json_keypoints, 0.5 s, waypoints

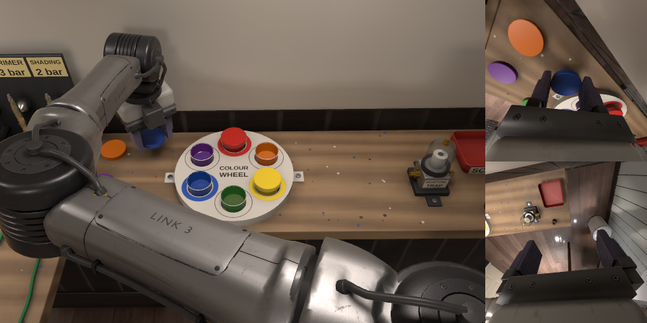R 459 -139 310, 0 0 -100, 0 -100 0, 94. L 535 534 48, 1 1 -100, 51 -86 0, 48. Base. Camera -66 379 637, 66 -2 -75, -4 -100 -1
{"right": {"points": [458.9, -138.7, 429.7, 458.9, -81.6, 309.7, 458.9, -195.6, 309.6]}, "left": {"points": [534.0, 533.1, 168.2, 552.6, 504.6, 48.2, 517.6, 563.4, 48.3]}, "base": [0.0, 0.0, 0.000]}

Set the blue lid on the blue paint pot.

{"right": {"points": [458.7, -138.7, 429.5, 458.7, -81.6, 309.6, 458.7, -195.6, 309.5]}, "left": {"points": [449.5, 464.0, 191.4, 475.5, 441.5, 71.8, 442.0, 497.8, 71.9]}, "base": [-0.4, 0.1, 0.000]}
